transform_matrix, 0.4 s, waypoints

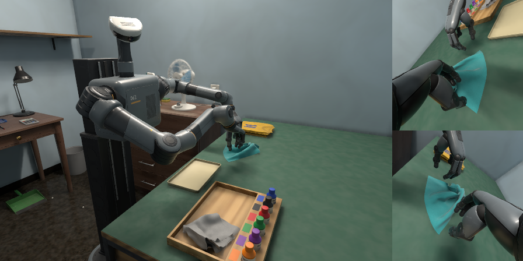R 466 264 81, 0 -1 -100, 42 91 0, 39, tips 17 19 123, 26 75 125, 6 75 124, -13 40 67. L 408 441 80, 0 -1 -100, -80 60 0, 39, tips 17 -18 123, 26 -74 124, 6 -75 124, -13 -41 66. Base. Camera 729 -789 536, -39 86 -33, 91 41 0
right matrix: -0.906 0.423 0.004 0.466 0.423 0.906 -0.006 0.264 -0.006 -0.004 -1.000 0.081; gripper: 0.039; thumb: 0.017 0.019 0.123; index: 0.026 0.075 0.125; middle: 0.006 0.075 0.124; ring: -0.013 0.040 0.067
left matrix: -0.597 -0.802 0.000 0.408 -0.802 0.597 -0.006 0.441 0.005 -0.004 -1.000 0.080; gripper: 0.039; thumb: 0.017 -0.018 0.123; index: 0.026 -0.074 0.124; middle: 0.006 -0.075 0.124; ring: -0.013 -0.041 0.066
base: 0.000 0.000 0.000

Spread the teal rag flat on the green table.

right matrix: -0.917 0.399 0.003 0.458 0.399 0.917 -0.007 0.280 -0.006 -0.006 -1.000 0.019
left matrix: -0.432 -0.902 -0.003 0.406 -0.902 0.432 -0.009 0.448 0.009 -0.001 -1.000 0.019; gripper: 0.040; thumb: 0.017 -0.019 0.123; ring: -0.013 -0.041 0.067
